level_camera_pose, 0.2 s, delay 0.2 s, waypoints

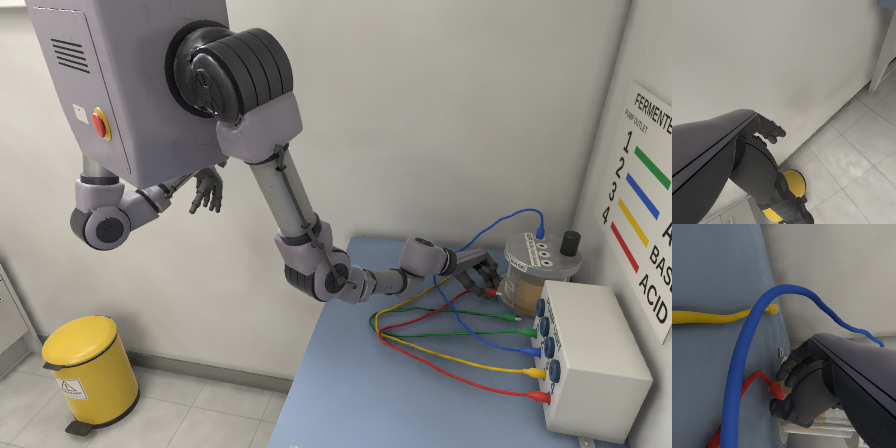R 346 689 849, 67 68 -32, 56 -18 81, 25, tips 15 27 124, 22 67 125, 5 66 125, -11 40 66, -27 38 60. L -382 559 1069, -32 88 -35, -21 -42 -88, 96, tips 15 12 123, 26 -105 124, 5 -106 125, -16 -106 122, -40 -102 103. Base. Camera 713, -2 50 86, 100 4 0
R587672462567568468556482581025t500500500i500500500m500500500r500500500l500500500 L404640517468588465479458412096t500500500i500500500m500500500r500500500l500500500 B500500500

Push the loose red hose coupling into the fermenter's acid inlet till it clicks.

R587673462569565467556482581015t500505500i499495500m500495500 L404640517468588466479458411096
